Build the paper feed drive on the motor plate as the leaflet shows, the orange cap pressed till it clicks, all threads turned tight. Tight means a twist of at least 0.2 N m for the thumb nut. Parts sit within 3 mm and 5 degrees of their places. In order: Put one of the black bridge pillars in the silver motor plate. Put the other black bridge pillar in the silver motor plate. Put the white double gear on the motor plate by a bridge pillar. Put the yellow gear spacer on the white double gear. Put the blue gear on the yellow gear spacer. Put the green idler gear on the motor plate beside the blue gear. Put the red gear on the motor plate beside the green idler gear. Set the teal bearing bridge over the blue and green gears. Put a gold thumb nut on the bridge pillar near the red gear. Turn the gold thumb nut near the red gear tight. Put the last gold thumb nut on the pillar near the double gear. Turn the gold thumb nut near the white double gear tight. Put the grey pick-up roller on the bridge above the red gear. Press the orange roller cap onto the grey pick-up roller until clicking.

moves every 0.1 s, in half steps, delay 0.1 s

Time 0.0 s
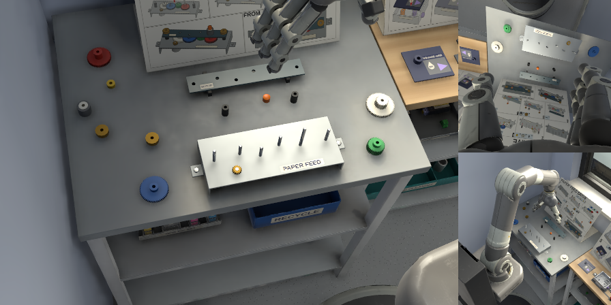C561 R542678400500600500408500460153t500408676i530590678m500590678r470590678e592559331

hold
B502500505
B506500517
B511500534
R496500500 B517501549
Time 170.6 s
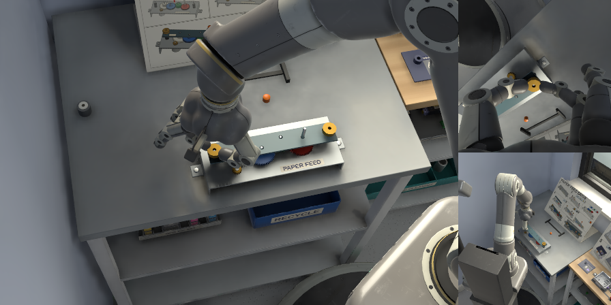C561 R502737378497600502414496551018t500477657i530595676m500518659r470595676e553591337

R497500499500536500500
R496500495500522500500
R493500494
R493500494502502499500
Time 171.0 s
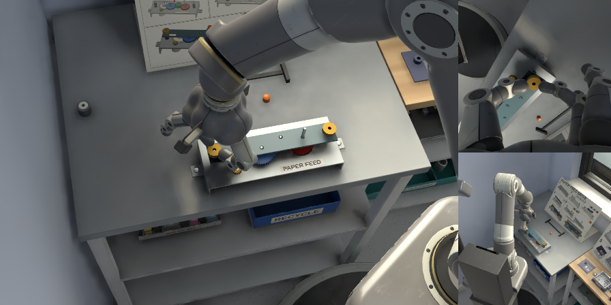C561 R503737379497600502426496567016t500477657i530595676m500517658r470595676e552591336

hold
hold
R493500494500516500500e488502488
R493500494500532500500
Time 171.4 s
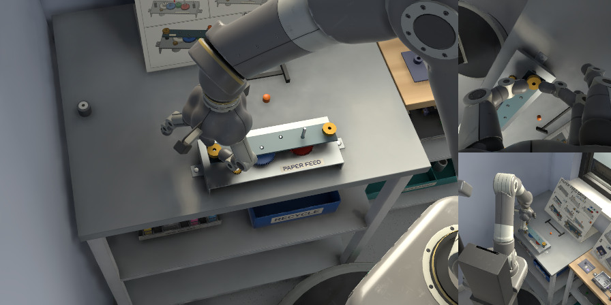C561 R503737379497600503427496569016t500477657i530595676m500517658r470595676e552591336

R492500492499538498500
R491500493499538498500
R491500495502538499500
R491500495502538499500
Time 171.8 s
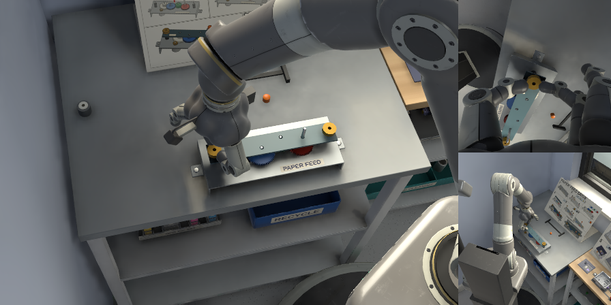C561 R503737378498600503449496586017t500477657i530595676m500517659r470595676e550591333

R495500498500538500500
R495500498500538500500
R495500498500538500500
R495500498500538500500
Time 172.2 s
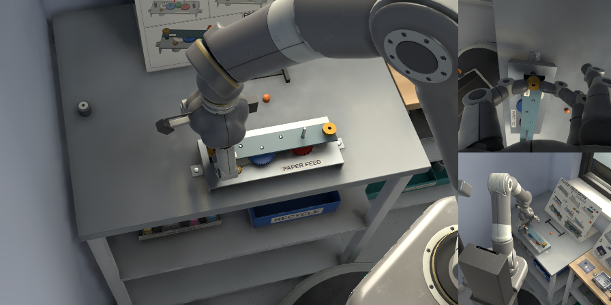C561 R503737378499600504475496597018t500477657i530595676m500518659r470595676e548592330

R493500499500538500500
R488500498501538497500t500516491m500478488r500499500
R489500500501538497500
R487500501500538500500t500515492m500478487
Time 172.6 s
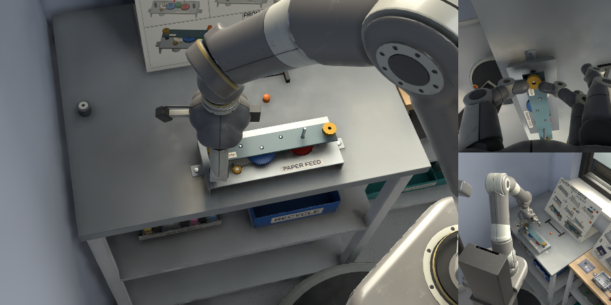C561 R504737378500600504503496600015t500478657i530595676m500516658r470595677e546592328

R486500502500538500500
R485498504502538499500
R483498505502538499500
R481498506500536500500t500511495m500484491
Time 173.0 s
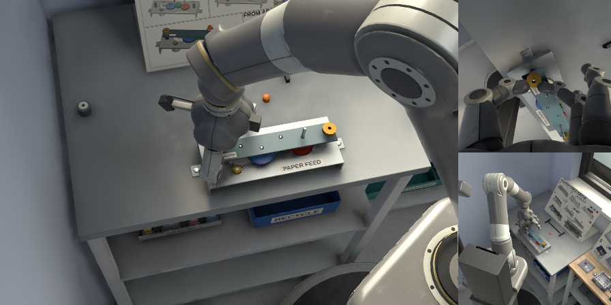C561 R505737377501600503531496595012t500479656i530595676m500514657r470594676e544593325

R479496507500522500500t500503499m500495498
Rt500498500m500502501
Rt500497500m500503500
Rt500497500m500502499
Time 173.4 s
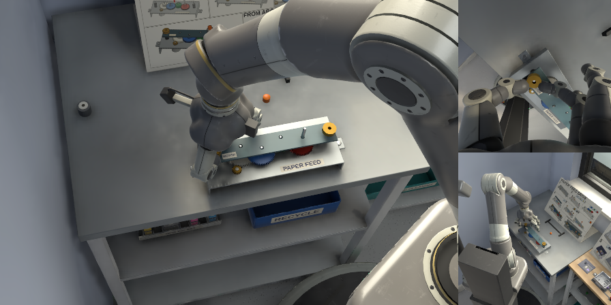C561 R504737377501600503543497590018t500477657i530595676m500518659r470594676e543593324

Rt500496500m500501499
Rt500493502i500514492m500506500r500515492
Rt500493502i500520489m500508501r500517491
Rt500497500i500520488r500517490
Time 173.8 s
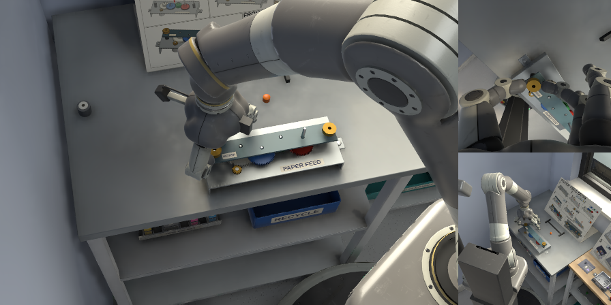C561 R502737378502600503543496590028t500471658i530601673m500523659r470602673e542594324

Rt500500499i500517488m500503501r500516489
R500498500500502500500i500511491r500514490
R493482503500508500500t500501500i500508494r500510492
R482470508499516498500m500501500
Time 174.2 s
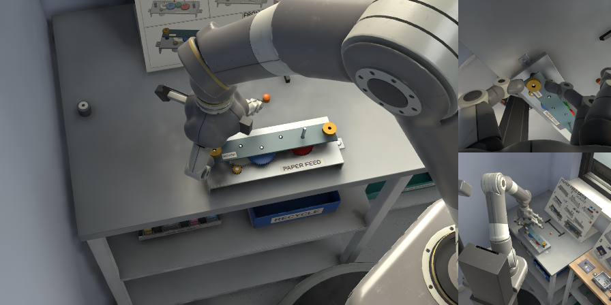C561 R502736378502600503544496590034t500470657i530621659m500528660r470622659e542594324

R461482517498534496500t500500501i500502499r500502498
R441504525498550496500r500504497
R431516532497560497500
R431518532497562497500i500501499r500502498
